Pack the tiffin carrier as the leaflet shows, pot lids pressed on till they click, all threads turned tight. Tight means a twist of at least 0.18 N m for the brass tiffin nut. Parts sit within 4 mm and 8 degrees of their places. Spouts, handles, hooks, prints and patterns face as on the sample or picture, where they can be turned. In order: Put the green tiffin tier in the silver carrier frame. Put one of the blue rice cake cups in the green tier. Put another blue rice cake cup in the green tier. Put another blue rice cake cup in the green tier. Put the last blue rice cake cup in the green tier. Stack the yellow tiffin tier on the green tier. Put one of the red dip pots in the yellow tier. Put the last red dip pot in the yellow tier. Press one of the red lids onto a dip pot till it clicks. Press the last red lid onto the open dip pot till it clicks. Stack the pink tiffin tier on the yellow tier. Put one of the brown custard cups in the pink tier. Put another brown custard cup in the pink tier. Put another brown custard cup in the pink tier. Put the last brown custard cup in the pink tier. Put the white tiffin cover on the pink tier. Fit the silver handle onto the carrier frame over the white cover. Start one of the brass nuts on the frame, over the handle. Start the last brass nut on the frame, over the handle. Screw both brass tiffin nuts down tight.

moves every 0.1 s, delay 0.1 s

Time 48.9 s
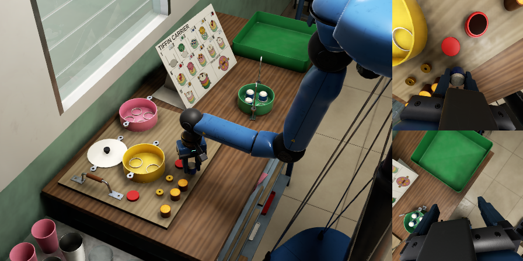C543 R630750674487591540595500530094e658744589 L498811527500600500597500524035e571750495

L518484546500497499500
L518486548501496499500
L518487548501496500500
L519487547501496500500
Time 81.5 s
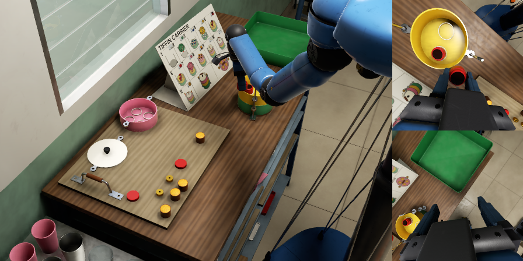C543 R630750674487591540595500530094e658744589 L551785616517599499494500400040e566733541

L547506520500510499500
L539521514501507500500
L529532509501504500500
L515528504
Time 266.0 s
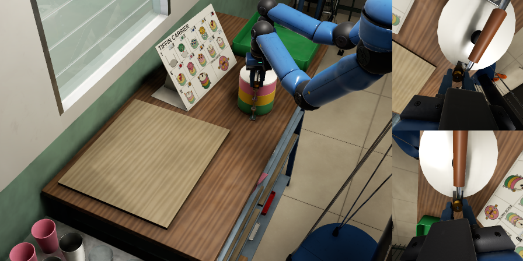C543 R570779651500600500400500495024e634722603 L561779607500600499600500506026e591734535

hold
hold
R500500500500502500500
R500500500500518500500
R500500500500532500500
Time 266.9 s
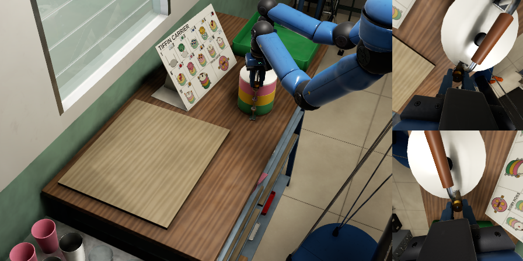C543 R570779651500600500403500526024e634722603 L561779607500600499600500507025e591734535

R500500499500519500500
R500500499500535500500
R500500500500525500500
R500500500500509500500
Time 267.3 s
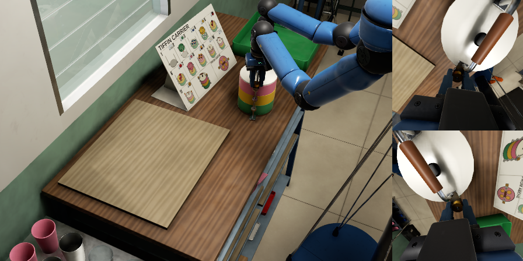C543 R570779650500600500416500554025e634722603 L561779607500600500600500507025e591734535

hold
hold
R500500500500518500500
R500500500500534500500
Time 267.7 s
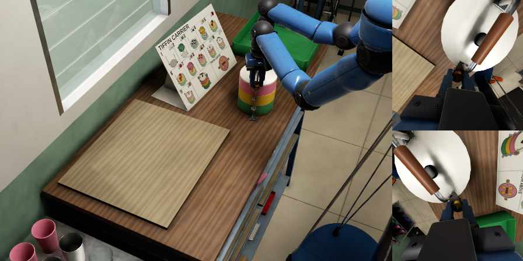C543 R570779651500600500420500560024e634722603 L561779607500600500600500507025e591734535

R500500500500525500500
hold
R499500500500502500500
hold
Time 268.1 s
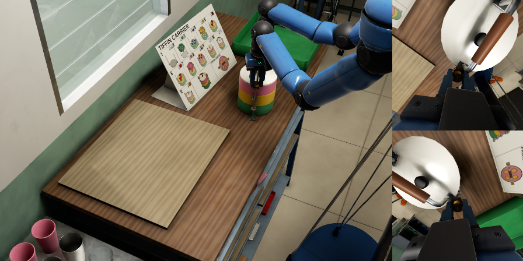C543 R571779651500600500439500580025e634722603 L561779607500600500600500507025e591734535

R499500500500501500510
R499500500500498500505
R499500500500493500500
R500500500500477500500
R500500500500461500500
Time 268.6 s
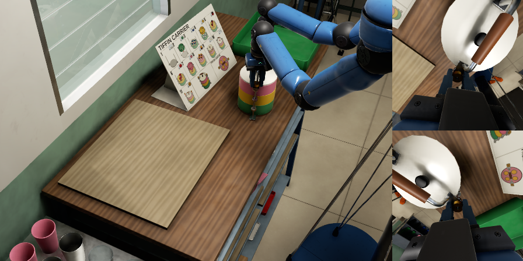C543 R570779650500600500436500577025e634722603 L561779607500600500600500507025e591734535

R500500500500454500500
R500499500500451500500
R500499500500450500500
R500500500500450500500
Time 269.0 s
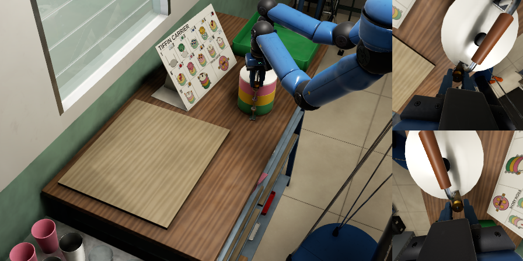C543 R570779651501600500402501521030e634722603 L561779607500600500600500507025e591734535

R500500500500451500500
R500500499500455500500
R500499499500472500500
hold
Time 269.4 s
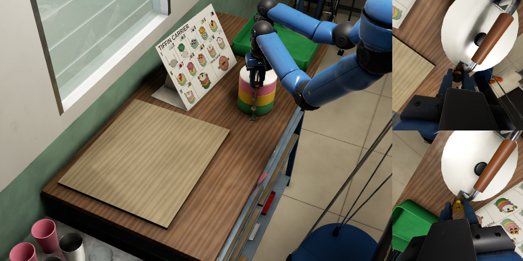C543 R570779651501600500410501457030e634722603 L561779607500600500600500507025e591734535

R500500500
R500500500500500500470
hold
R500500500
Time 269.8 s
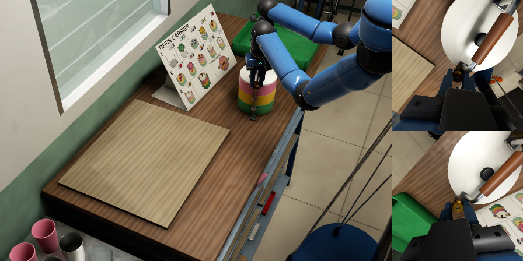C543 R570779650501600500418501442030e634722603 L561779607500600500600500507025e591734535

hold
hold
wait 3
R500500500500519500500
R500500500500534500500
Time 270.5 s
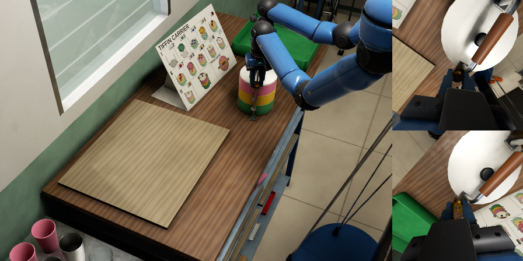C543 R570779650501600500418500442025e634722603 L561779607500600500600500508025e591734535

R500500500500525500500
hold
hold
hold
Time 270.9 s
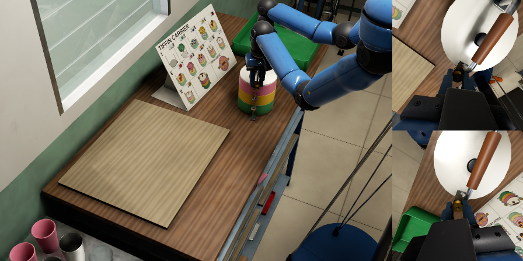C543 R570779651500600500404500472024e634722603 L561779607500600500600500508025e591734535

R500500500500519500500
R500500500500535500500
R500500500500525500500
R500500500500509500500
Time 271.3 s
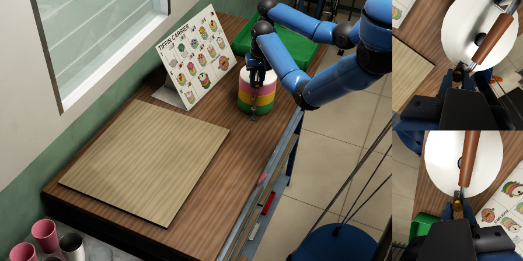C543 R570779651500600499400500490025e634722603 L561779607500600500600500508025e591734535

hold
hold
R500500499500518500500
R500500499500534500500
